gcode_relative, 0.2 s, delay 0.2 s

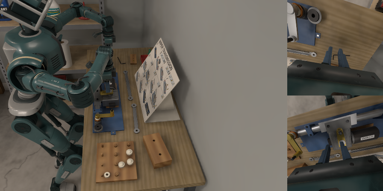R 378 -141 131, 0 0 -100, -1 100 0, 32. L 395 266 102, -1 0 -100, -2 100 0, 19. Base. Camera 395 -1144 928, 13 75 -65, 99 -14 4

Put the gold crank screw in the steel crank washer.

T1 G91 G1 X-23.4 Y-41.2 Z3.0
T2 G91 G1 X42.7 Y4.7 Z-4.7 A0.1 B-0.1 C0.9 S19.3
